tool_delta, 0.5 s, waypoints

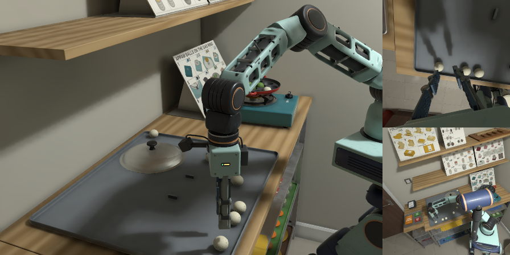R 61 510 703, 1 100 1, -2 -1 100, 42. Base. Camera 595, -1 39 92, 100 2 0

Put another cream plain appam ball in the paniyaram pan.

R510475511501501500500
